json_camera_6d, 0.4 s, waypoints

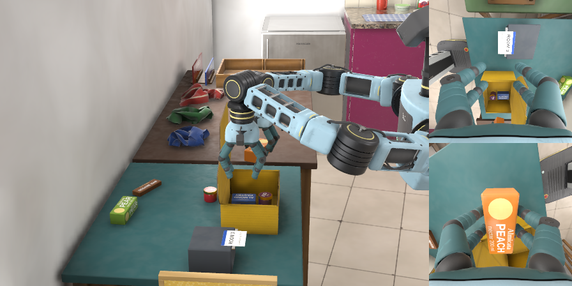R 146 18 1997, 2 93 37, 87 16 -46, 42, tips 19 -29 131, 19 29 131, -19 29 131, -19 -29 131. L 71 69 1552, 3 93 37, -99 -2 12, 46, tips 19 31 131, 19 -31 131, -19 -31 131, -19 32 131. Base. Camera 889, -3 -93 -37
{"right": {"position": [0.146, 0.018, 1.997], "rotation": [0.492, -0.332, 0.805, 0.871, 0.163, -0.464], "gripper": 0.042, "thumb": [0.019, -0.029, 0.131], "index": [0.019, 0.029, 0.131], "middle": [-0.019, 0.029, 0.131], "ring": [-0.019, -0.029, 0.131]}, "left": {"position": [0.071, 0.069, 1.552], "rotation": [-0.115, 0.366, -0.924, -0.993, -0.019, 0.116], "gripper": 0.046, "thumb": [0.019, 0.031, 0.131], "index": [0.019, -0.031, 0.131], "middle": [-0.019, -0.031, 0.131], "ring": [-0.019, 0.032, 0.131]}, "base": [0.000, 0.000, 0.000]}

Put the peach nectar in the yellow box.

{"right": {"position": [0.133, 0.061, 1.893], "rotation": [0.884, -0.200, 0.421, 0.465, 0.311, -0.829], "gripper": 0.027, "thumb": [0.019, -0.021, 0.129], "index": [0.019, 0.016, 0.128], "middle": [-0.019, 0.016, 0.128], "ring": [-0.019, -0.016, 0.128]}, "left": {"position": [0.070, 0.071, 1.551], "rotation": [-0.115, 0.367, -0.923, -0.993, -0.018, 0.116], "gripper": 0.047, "thumb": [0.019, 0.031, 0.131], "index": [0.019, -0.032, 0.131], "middle": [-0.019, -0.032, 0.131], "ring": [-0.019, 0.032, 0.131]}, "base": [0.000, 0.000, 0.000]}
